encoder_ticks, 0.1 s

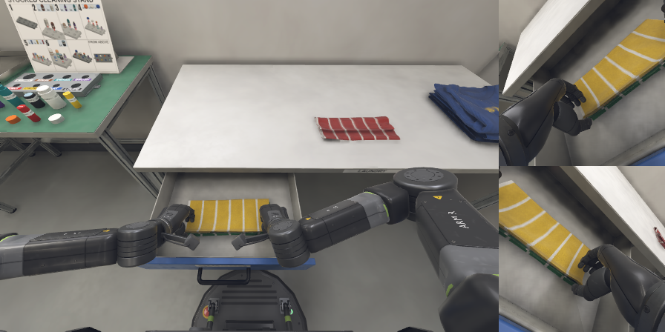R joints 70 29 -109 133 17 -92 105, 313 -53 715, -4 0 -100, 99 10 -4, 35, tips 15 22 125, 21 72 125, 4 72 125, -13 72 122, -28 74 109. L joints 53 65 -93 140 9 -71 84, 313 200 714, -4 0 -100, -99 10 4, 35, tips 15 -21 124, 21 -72 126, 4 -72 125, -13 -72 122, -28 -74 109. Torso joints 221. Base. Head 0 47. Camera 126 1 1298, 60 0 -80, 0 -100 0
2843,2382,805,3557,2242,996,3239,35,15,22,125,21,72,125,4,72,125,-13,72,122,-28,74,109,2652,2791,988,3644,2155,1238,3007,35,15,-21,124,21,-72,126,4,-72,125,-13,-72,122,-28,-74,109,221,0,0,2048,2048,2583

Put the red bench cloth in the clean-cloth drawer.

2857,2387,832,3562,2304,1004,3223,35,15,22,125,21,72,125,4,71,126,-13,73,122,-28,75,109,2688,2795,993,3650,2233,1233,2986,35,15,-21,124,21,-72,126,4,-71,126,-13,-73,122,-28,-74,109,220,0,0,2048,2048,2583
